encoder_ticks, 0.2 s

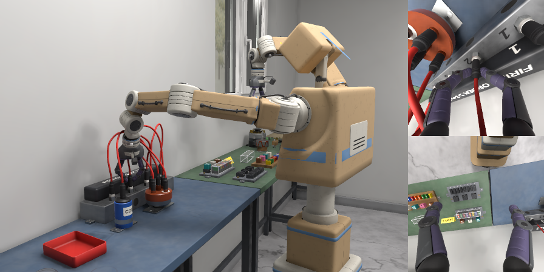R joints 152 7 -126 85 -74 62 67, 374 -165 341, 0 0 -100, 0 100 0, 126, tips 0 -74 146, 0 74 147. L joints 105 42 -114 54 -63 23 -11, 558 425 114, 31 -19 -93, 48 88 -2, 11, tips 0 14 145, 0 -13 145. Torso joints 502. Base. Camera -464 1259 465, 62 -77 -15, -78 -63 0
3779,2126,610,3018,1210,2751,2810,126,0,-74,146,0,74,147,3241,2529,755,2660,1332,2308,1926,11,0,14,145,0,-13,145,502,0,0,2048

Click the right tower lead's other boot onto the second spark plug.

3779,2125,609,3017,1210,2751,2810,126,0,-74,146,0,74,147,3239,2528,754,2658,1333,2308,1925,17,0,18,145,0,-17,145,502,0,0,2048
